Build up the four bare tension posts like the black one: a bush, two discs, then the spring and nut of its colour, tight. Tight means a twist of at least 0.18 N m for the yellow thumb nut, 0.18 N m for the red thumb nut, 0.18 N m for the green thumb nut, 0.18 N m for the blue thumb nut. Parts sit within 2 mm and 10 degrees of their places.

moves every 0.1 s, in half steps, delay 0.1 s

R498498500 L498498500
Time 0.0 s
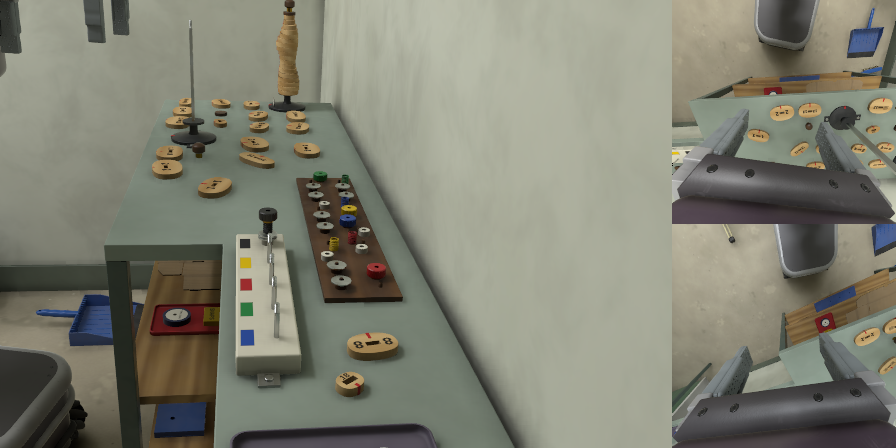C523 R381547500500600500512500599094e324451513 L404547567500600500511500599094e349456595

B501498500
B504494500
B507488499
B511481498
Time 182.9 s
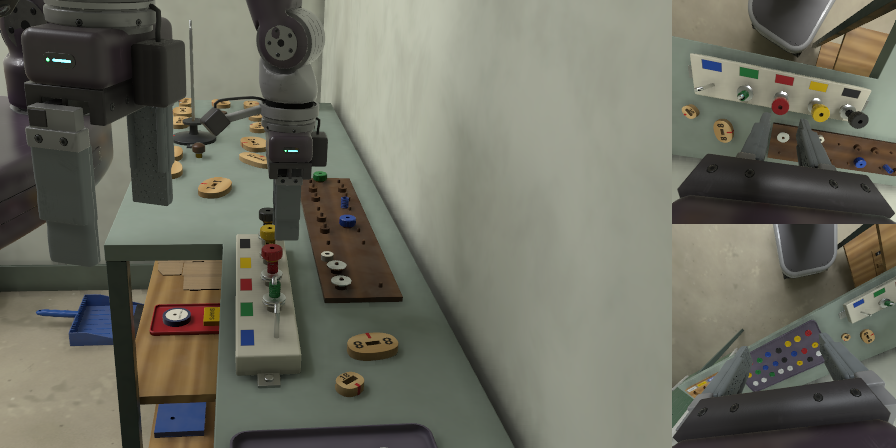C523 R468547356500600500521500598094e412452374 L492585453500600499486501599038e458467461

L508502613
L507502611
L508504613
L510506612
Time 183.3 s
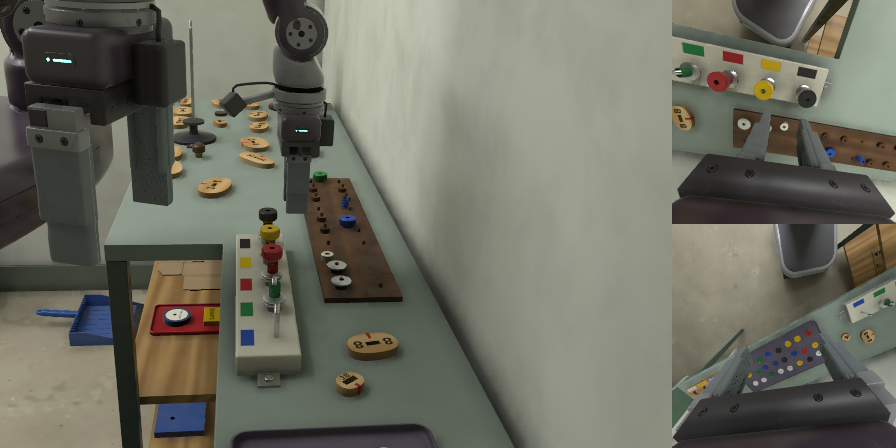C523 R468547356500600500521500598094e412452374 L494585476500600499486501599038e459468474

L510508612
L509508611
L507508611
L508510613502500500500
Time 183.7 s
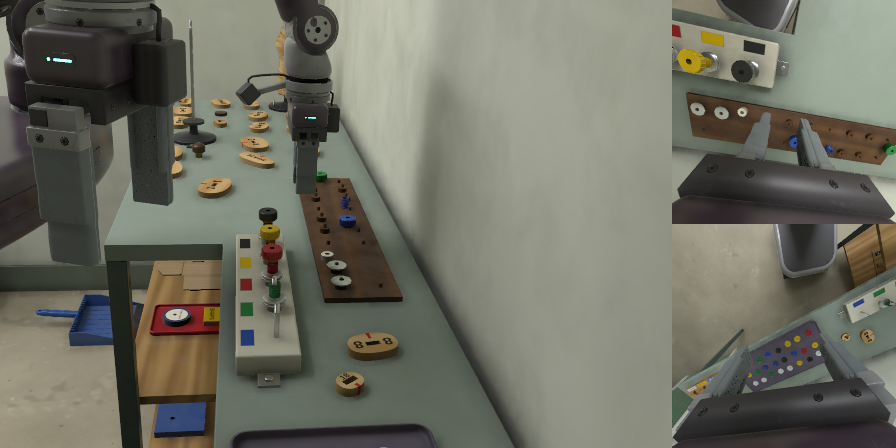C523 R468547357500600500521500598094e412452374 L495587496500600499486501599038e461470484

L508510613
L510512612
L509514611
L509514611
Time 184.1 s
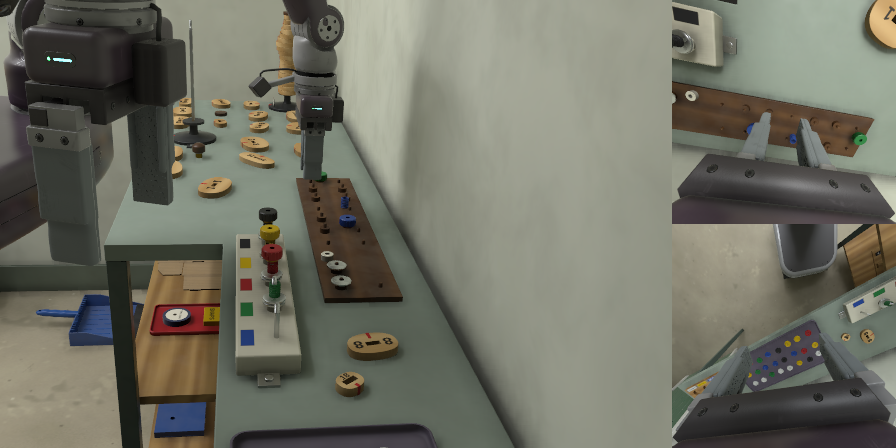C523 R468547357500600500521500598094e412452374 L498590523500600499486501599038e463477500

L507516611
L507518611
L508520605
L508522596
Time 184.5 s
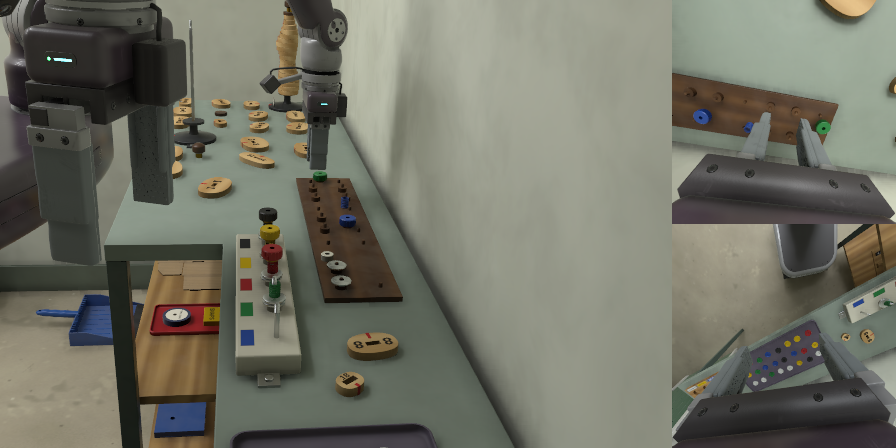C523 R468547357500600500521500598094e412452374 L499593545500600499486501599038e464486513

L507522580
L503524563
L502524536
L499522516
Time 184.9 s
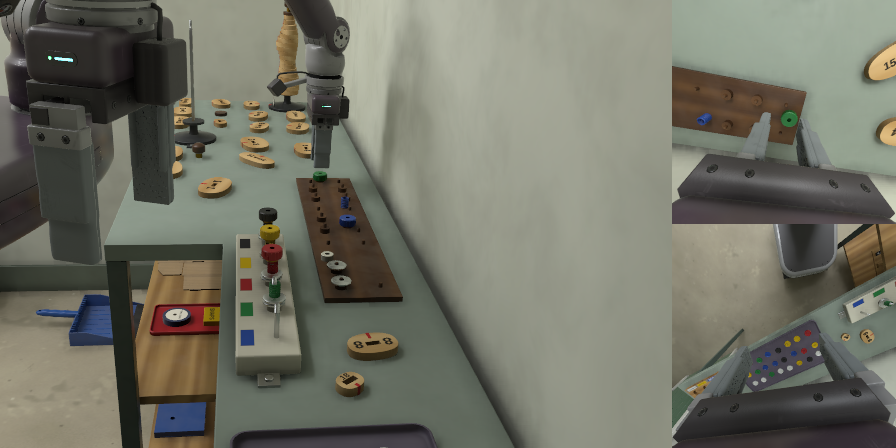C523 R468547357500600500521500598094e412452374 L500599558500600499486501599038e465495521

L499512504
hold
hold
hold
hold
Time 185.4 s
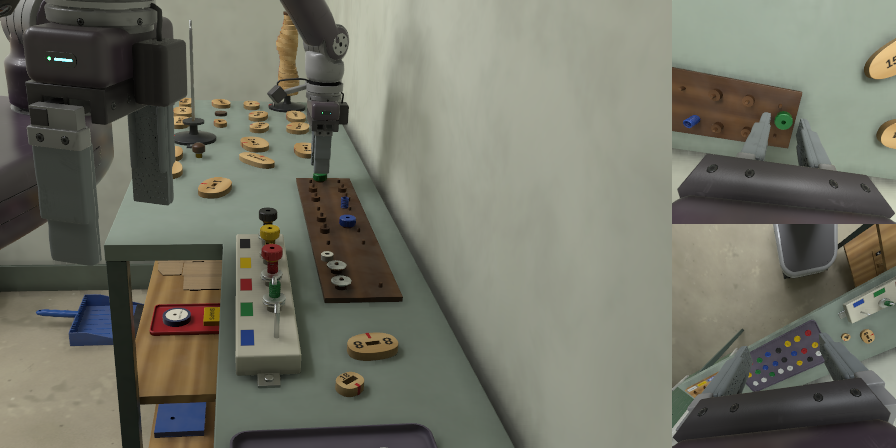C523 R468547357500600500521500598094e412452374 L500600559500600500486500599038e465496522

hold
hold
L499496496
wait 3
L500510498
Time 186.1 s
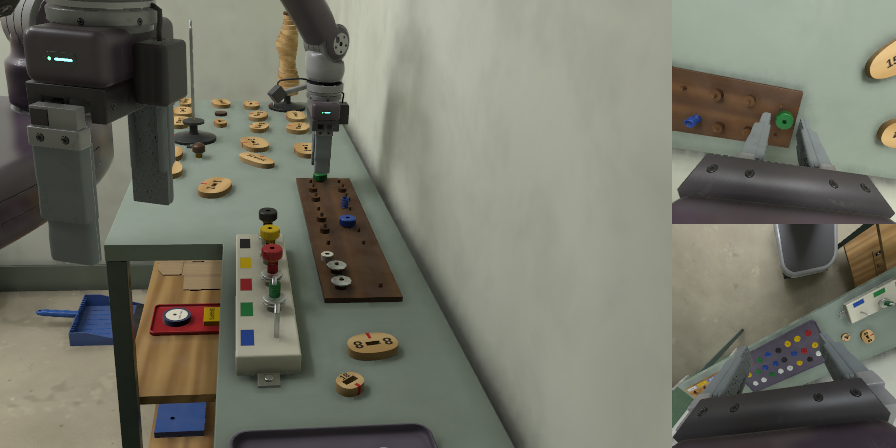C523 R468547357500600500521500598094e412452374 L500600559500600500486500599038e465496521

L500522498
L500522498
L500514498
L500506498
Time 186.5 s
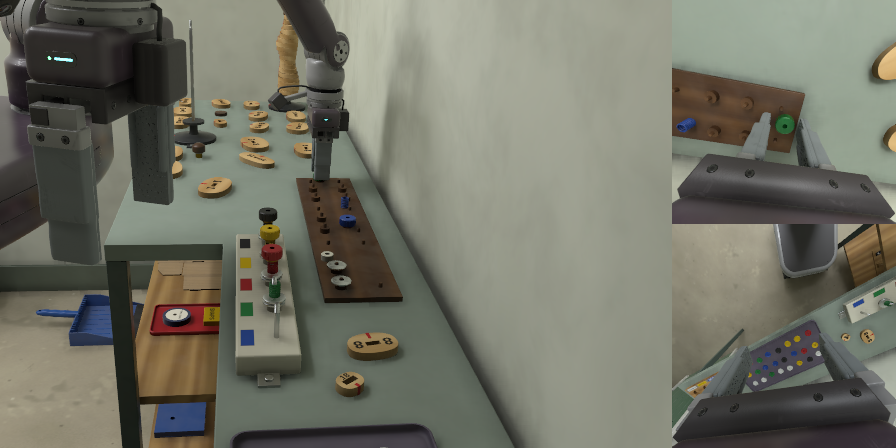C523 R468547357500600500521500598094e412452374 L501604559500600500486500599038e466499522

L498500498
hold
L498496498500500500483
hold
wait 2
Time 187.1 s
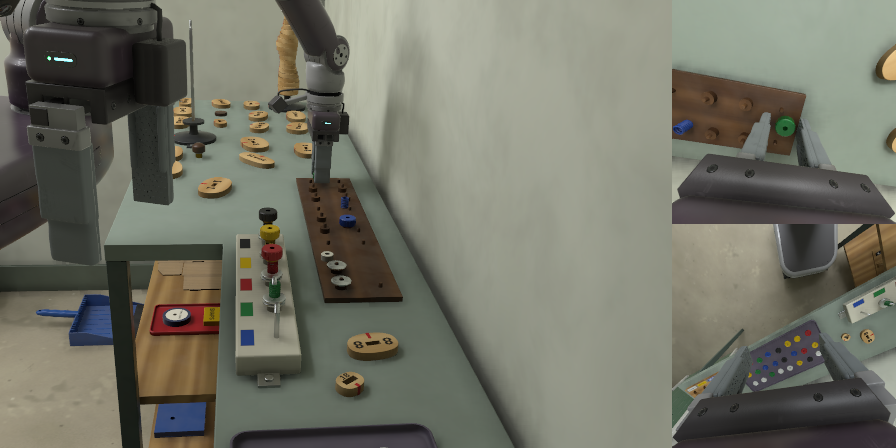C523 R468547357500600500521500598094e412452374 L501605559500600500486500599038e466499522

hold
hold
hold
hold
L497474497500500500495
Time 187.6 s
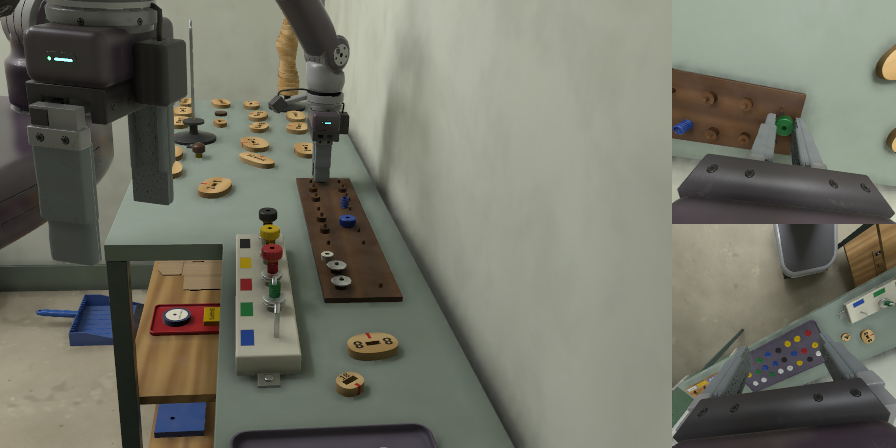C523 R468547357500600500521500598094e412452374 L501605559500600500486500599025e466499522

L498452488
L494444450
L489454410
L487464388
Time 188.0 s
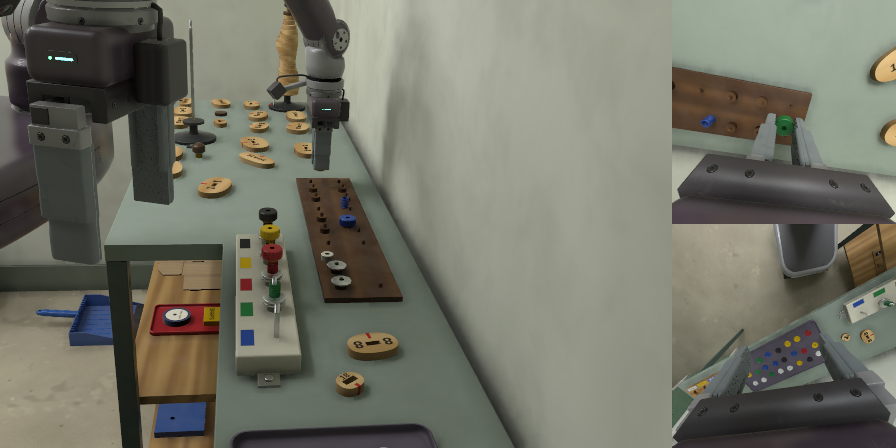C523 R468547357499600500521500598094e412452374 L500596549500600501486499599025e465489515

L487472382
L488478384
L488482384
L485484382
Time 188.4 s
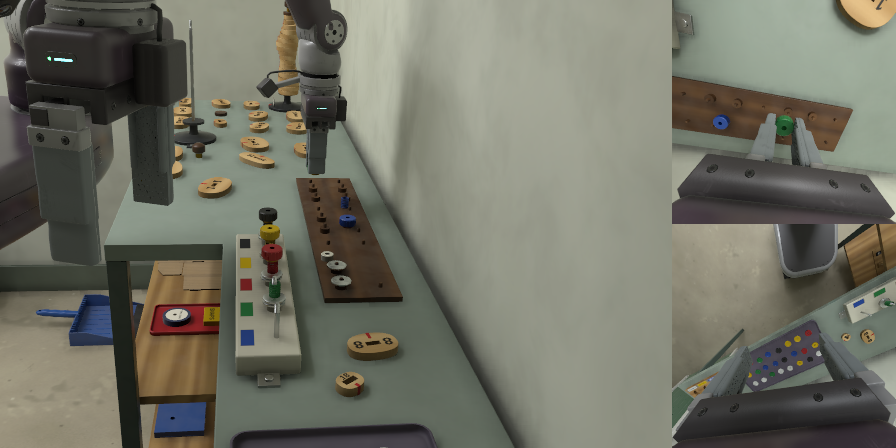C523 R468547357499600500521500598094e412452374 L498591525500600501486499599025e463478501

L485486381
L487486380
L487488382
L487488382
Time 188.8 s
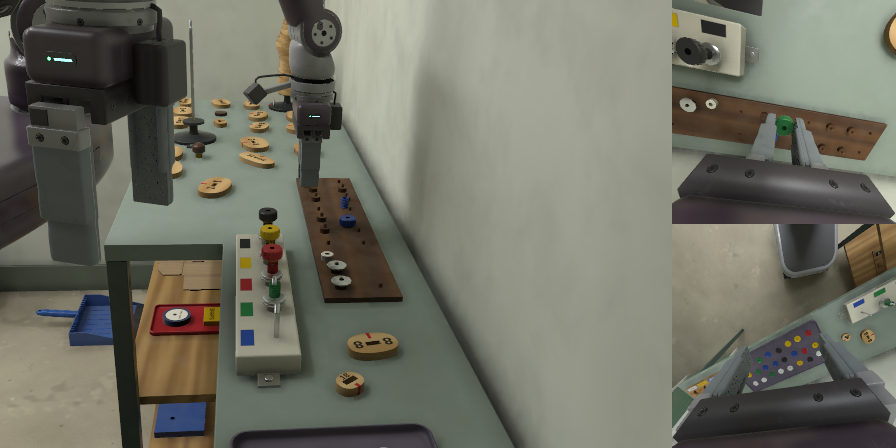C523 R468547357499600500521500598094e412452374 L496588501500600501486499599025e462472487

L485490382
L487490380
L487490380498500500500
L487492382
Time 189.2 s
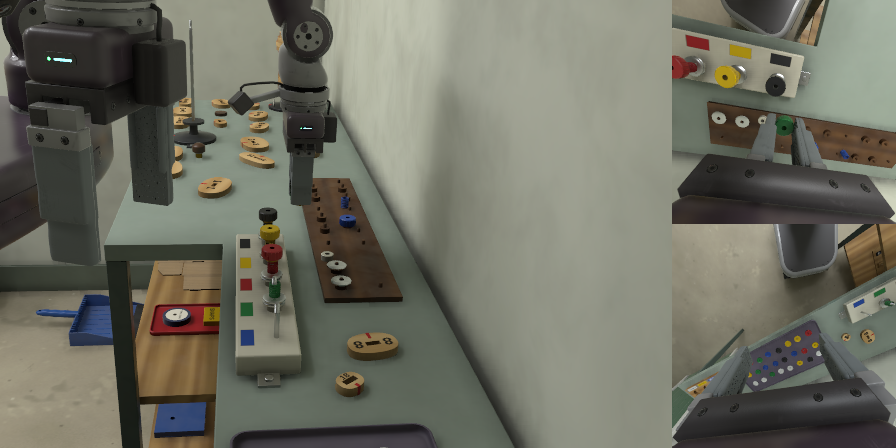C523 R468547357499600500521500598094e412452374 L494587479500600501486499599025e460469477

L487492382
L487494382
L487494382
L488496384
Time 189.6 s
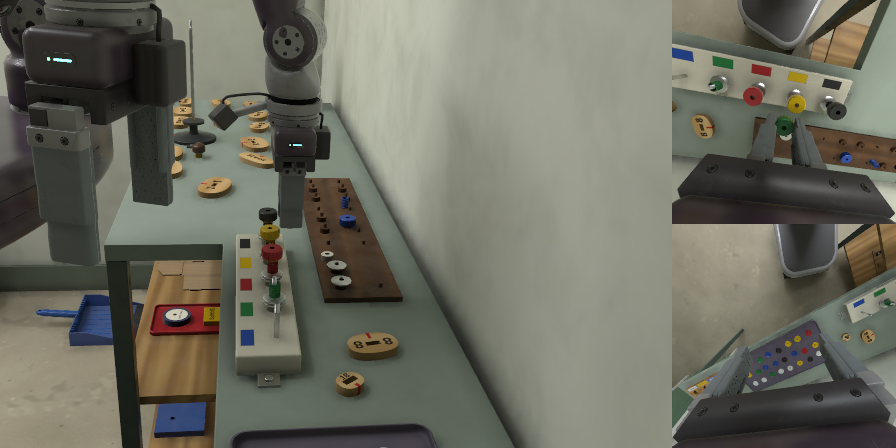C523 R468547356500600500521500598094e412452374 L492585455500600501486499599025e458468463

L489498390
L492500406
L492504424
L494512454
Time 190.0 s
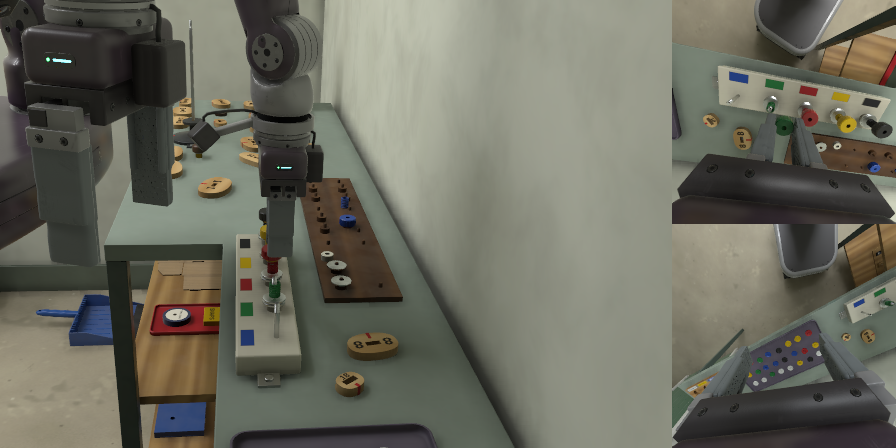C523 R468547356500600500521500598094e412452374 L490585434500600501486499599025e457469451

L497518478
L499512494
hold
hold
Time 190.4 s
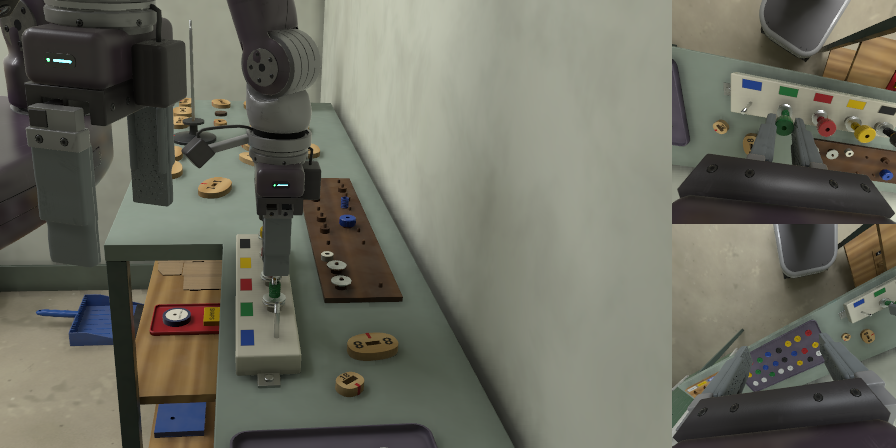C523 R468547356500600500521500598094e412452374 L490588429500600500486500599025e458471447

L498500500
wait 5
L498498502
hold
hold
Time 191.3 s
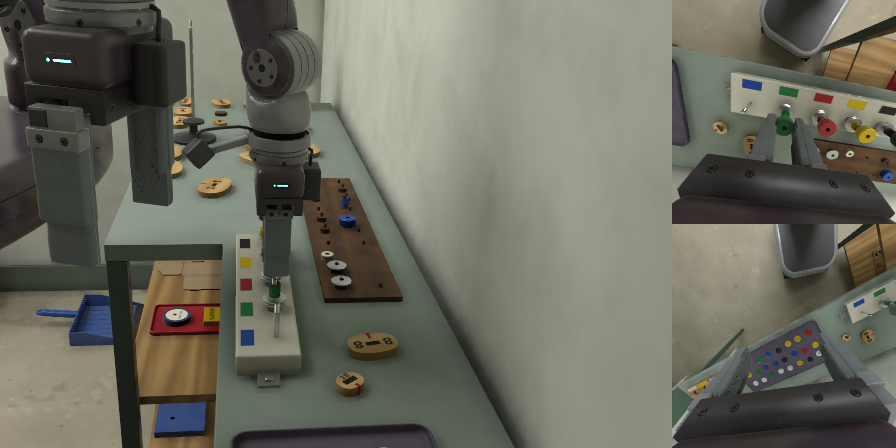C523 R468547356500600500521500598094e412452374 L490588429500600500486500599025e458472447

hold
L498500502
L497502505500498500500
L497504505500484500500
L498506502502468500500
L500506500502462498500
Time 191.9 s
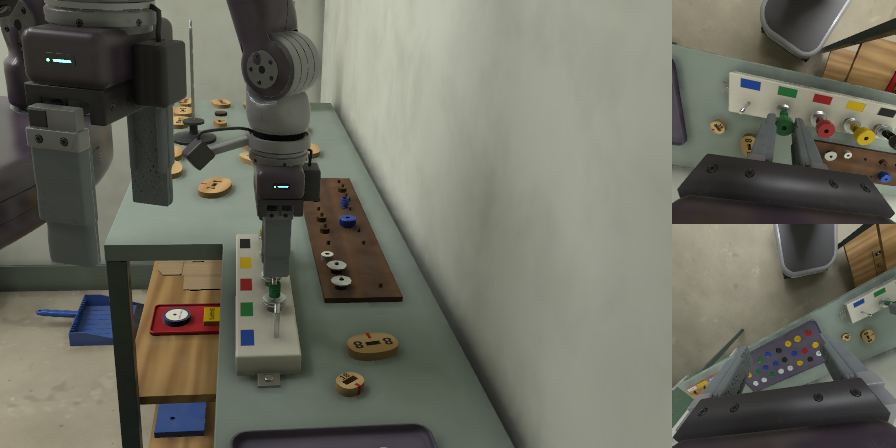C523 R468547356500600500521500598094e412452374 L490589430500600500478500598025e459472447

L498506500500460498500
L498504500500460500500
L498504500500470500500
L498500500500520500500
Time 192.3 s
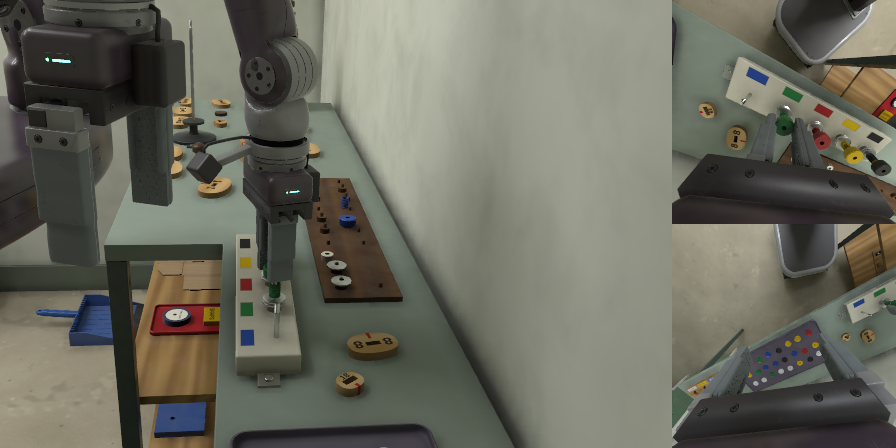C523 R468547356500600500521500598094e412452374 L490590430500600500455500589025e459473447

L498500502498576500500
L498500502498606500500
L498500502500612500500
L498500502500610500500
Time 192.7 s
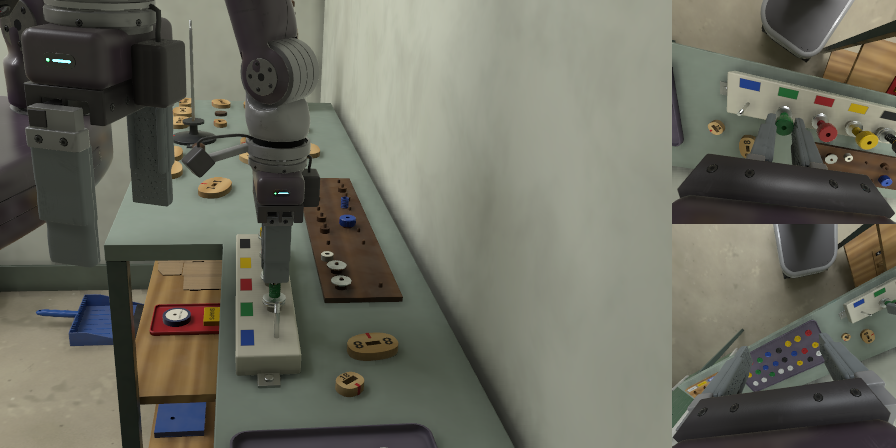C523 R468547356500600500521500598094e412452374 L490591429500600500503500600025e459473447

L498500502500610500500
L498500502500610500500
L498500502500610500500
L498500502500612500500
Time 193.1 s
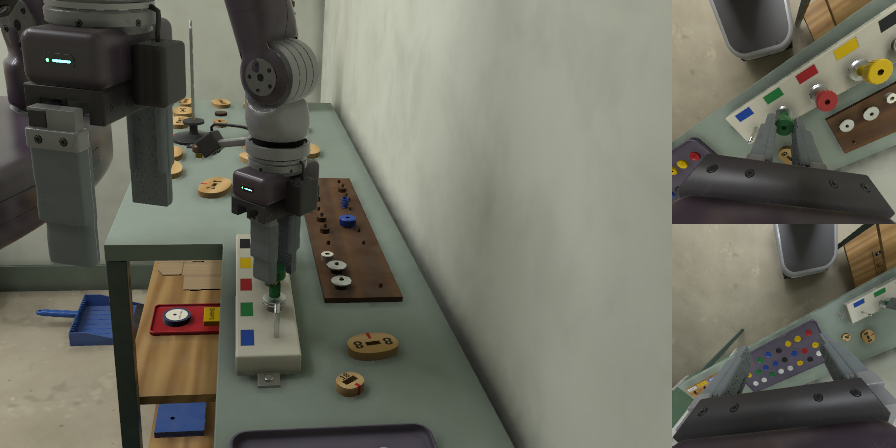C523 R468547356500600500521500598094e412452374 L490591429500600500573500568024e459473446

L498500502500612500500
L498500502500610500500
L500500502498610500500
L500500502498612500500
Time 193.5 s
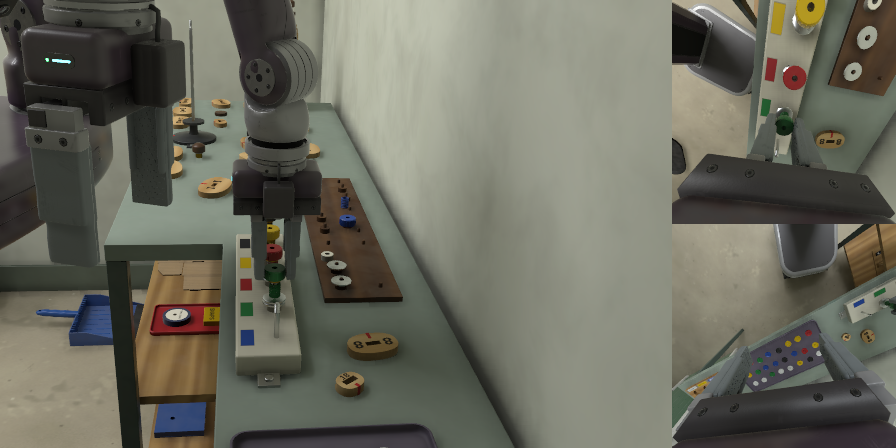C523 R468547356500600500521500598094e412452374 L489591429500600500600500494024e459473446

L500500502500610500500
L500500502500612500500
L500500502500612500500
L500500502500612500500
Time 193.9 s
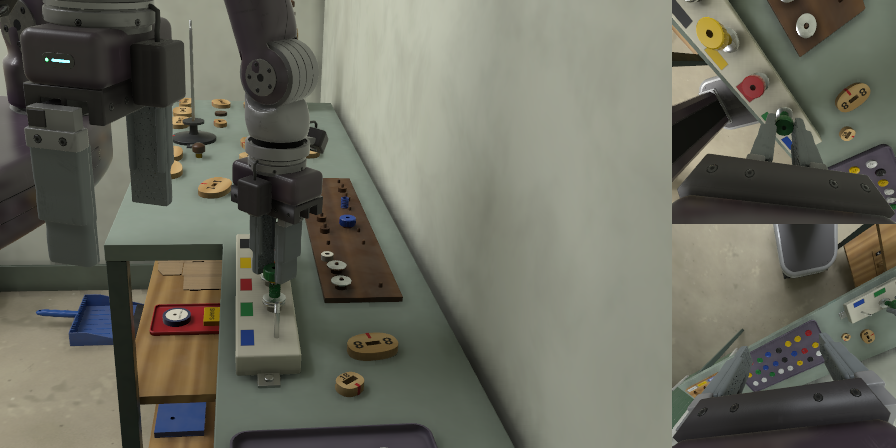C523 R468547356500600500521500598094e412452374 L489591429500600500565500424025e459473446

L500500502500610498500
L500500502500610498500
L500500502500602500500
L500500502500566500500
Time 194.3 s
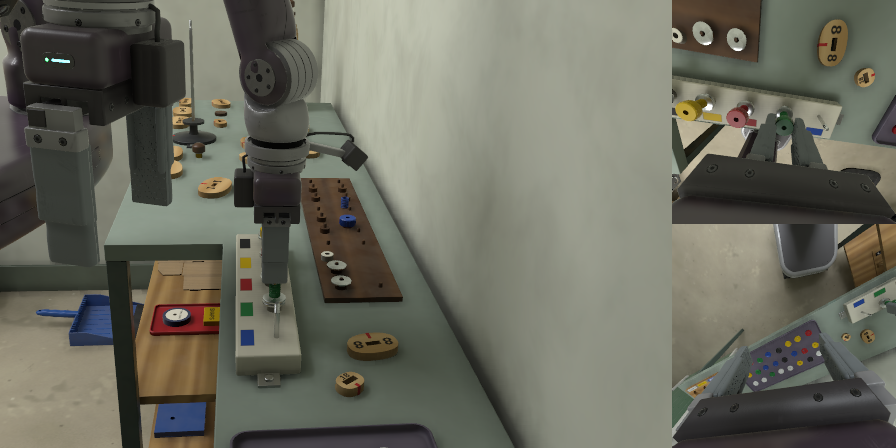C523 R468547356500600500521500598094e412452374 L489591429500600500491500400024e459473446

L500500502500526500500
hold
hold
L500500502500452500510
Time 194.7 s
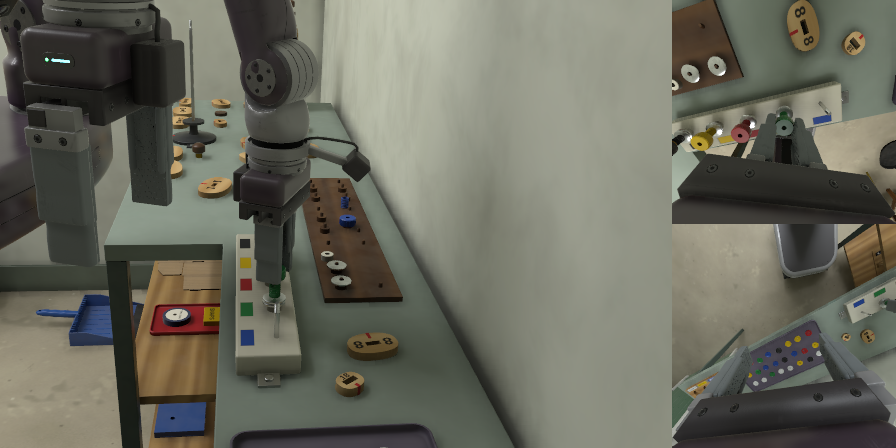C523 R468547356500600500521500598094e412452374 L489591429500600500471500404024e459473446

L500500502500406500508
L500500500500384498500
L498498500502384498500
L498498500502386500500
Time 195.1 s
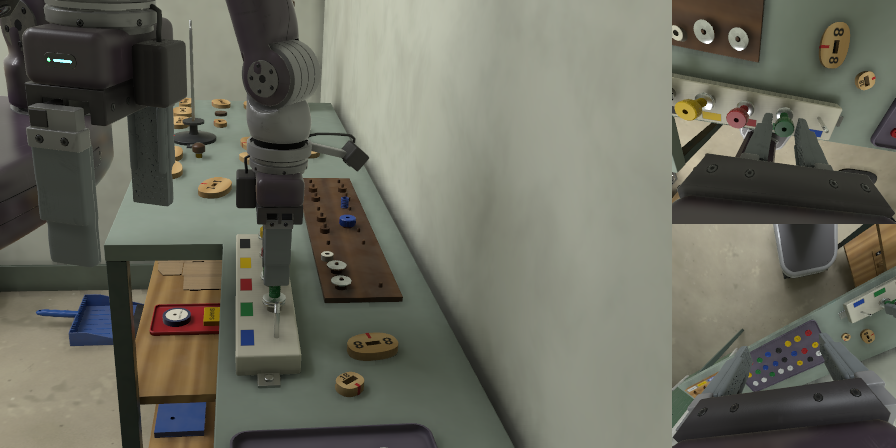C523 R468547356500600500521500598094e412452374 L490591429500600500534500406032e459473446

L498498500500386500500
L498498500500386500500
L498498502500384500500
L498498502500384500500
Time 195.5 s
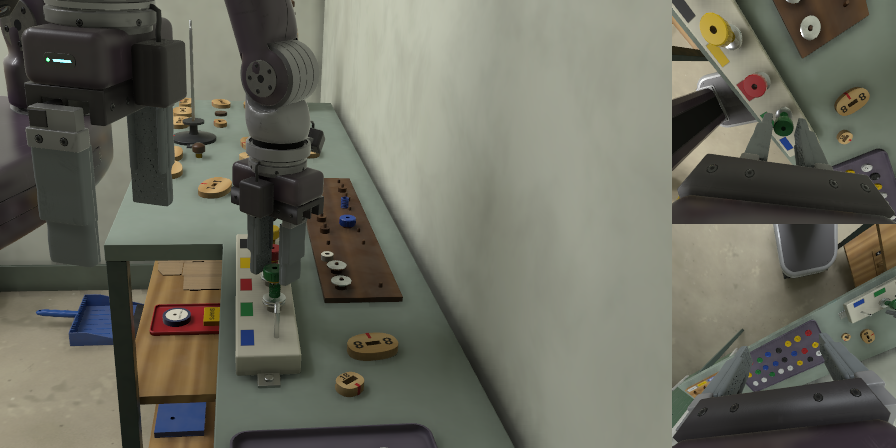C523 R468547356500600500521500598094e412452374 L490591429500600500592500462032e460473446

L498498500500384500500
L498498500502384500500
L498500500502386500500
L498500500500386500500
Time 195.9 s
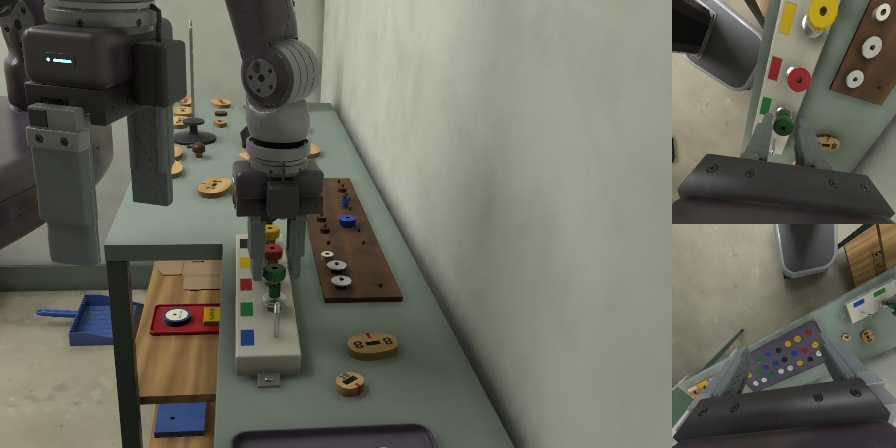C523 R468547356500600500521500598094e412452374 L490591430500600500594500534032e460473446

L498498500500386500500
L498498502500386500500
L498498500500384500500
L498498500500386500500
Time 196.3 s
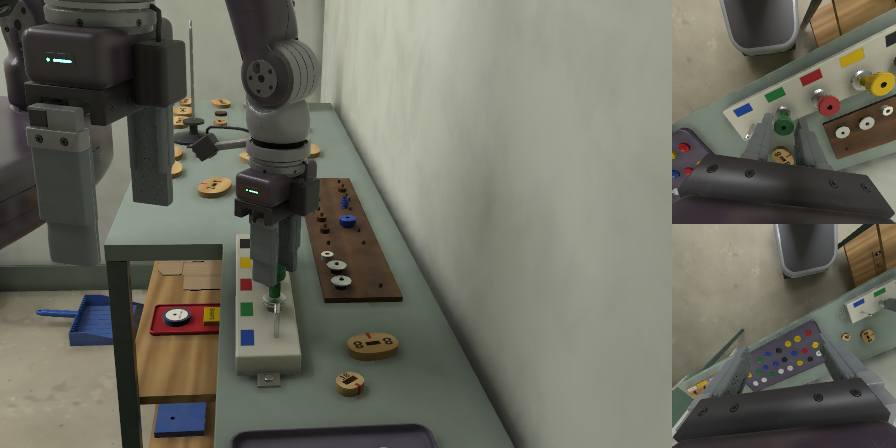C523 R468547356500600500521500598094e412452374 L490591430500600500529500596032e460473446

L498498500502384500500
L498500502502384500500
L498498500500384498500
L498498500500384498500
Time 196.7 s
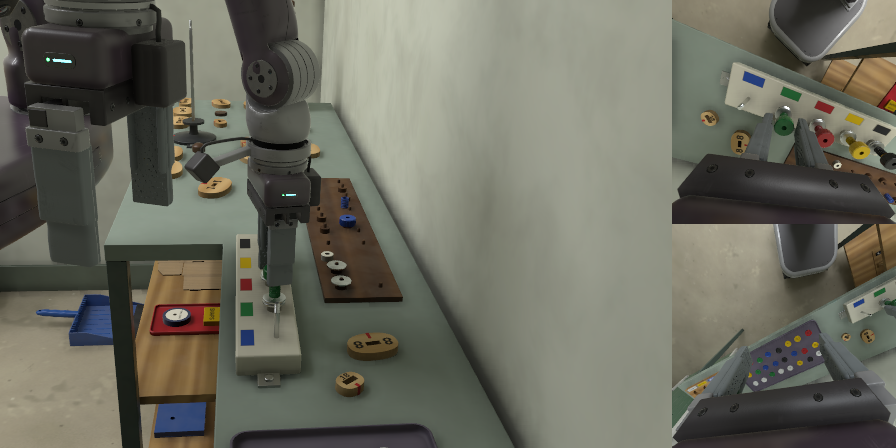C523 R468547356500600500521500598094e412452374 L490591430500600500449500586032e460473446

L498498500500384500500
L498500502500384500500
L500498502500386500500
L498498500502386500500
